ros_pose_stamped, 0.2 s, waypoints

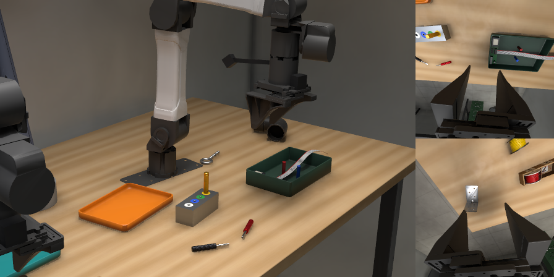R 399 -297 127, -2 2 -100, 5 100 2, 75. L 279 386 160, 1 -4 -100, 0 100 -4, 54. Camera 1163 -657 607, -67 67 -34, 70 71 2
right_pose: {position: {x: 0.3988, y: -0.2968, z: 0.1273}, orientation: {x: -0.023, y: -1.000, z: -0.010, w: 0.010}}
right_gripper: {position: 0.0750}
left_pose: {position: {x: 0.2794, y: 0.3857, z: 0.1596}, orientation: {x: -0.001, y: 1.000, z: -0.018, w: 0.006}}
left_gripper: {position: 0.0540}

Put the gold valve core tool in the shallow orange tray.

left_pose: {position: {x: 0.2696, y: 0.3618, z: 0.1530}, orientation: {x: -0.032, y: 0.997, z: -0.009, w: 0.072}}
left_gripper: {position: 0.0430}
